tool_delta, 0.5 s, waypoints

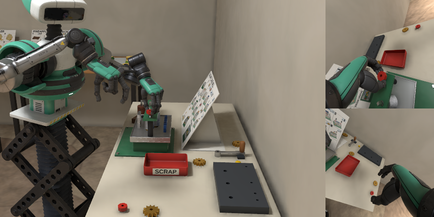R -169 353 1127, 0 100 1, 99 0 -15, 67, tips 15 6 124, 24 88 125, 6 87 125, -10 40 66, -22 39 59. L -49 498 1421, 1 100 -2, -66 2 75, 23, tips 16 -27 124, 23 -66 125, 7 -64 125, -10 -43 56, -22 -42 51. Base. Camera 692, 0 33 95, 100 0 0

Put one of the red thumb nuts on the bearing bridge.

R500500500500500499501t500499500i500501500m500500500r500500499l500500500 L500500509500500500485t502483495i499510497m500507497r500500500l500500500 B500500500
